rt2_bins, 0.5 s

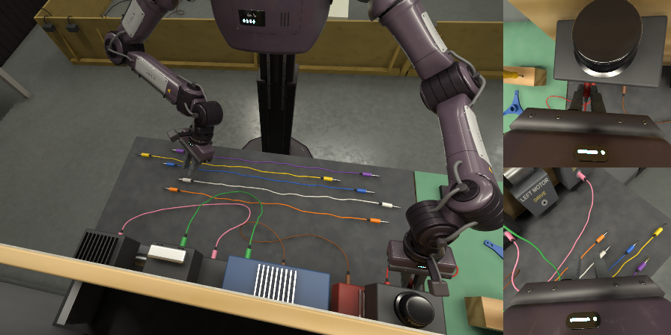R 401 -215 988, 44 -37 -82, -64 -76 0, 24. L 635 400 1048, 38 19 -90, -1 -98 -21, 13. Base. Camera 732 104 1731, -43 -15 -89, -18 98 -7

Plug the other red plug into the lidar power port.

0 129 128 128 128 128 128 200 121 129 127 128 128 128 255 128 128 128
